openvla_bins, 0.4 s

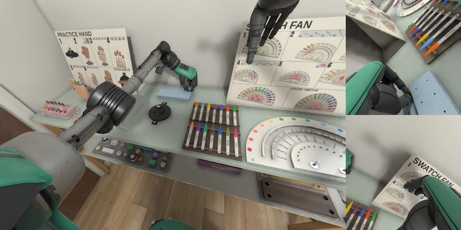R 214 -178 348, 10 69 71, 40 -68 61, 96, tips 15 -12 123, 21 106 124, 4 106 125, -13 107 122, -28 104 102. L 86 -129 645, 21 61 76, -94 -10 33, 0, tips 15 -37 124, 16 -56 125, 7 -43 72, -9 -40 64, -21 -39 58. Camera 402, -10 -69 -71

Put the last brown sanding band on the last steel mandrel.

128 128 128 128 128 128 255 128 128 128 128 128 128 128 128 128 128 128 128 128 128 128 129 127 129 128 128 128 0 128 132 129 128 124 129 128 128 128 128 128 128 128 128 128
